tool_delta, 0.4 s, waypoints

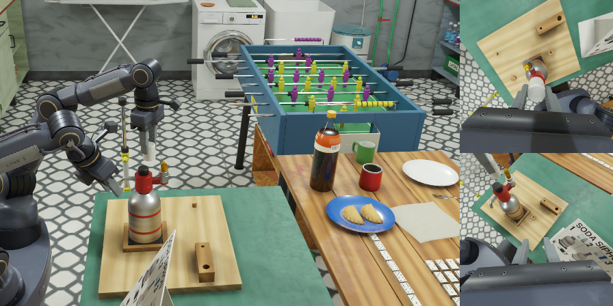R -258 682 1115, 32 87 39, 78 0 -63, 30. L -202 690 1365, 1 100 -1, -38 0 -93, 34. Base. Camera 1041, 2 46 89, 100 -5 0

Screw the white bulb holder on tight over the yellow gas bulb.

R539500434 L500500501500500500466
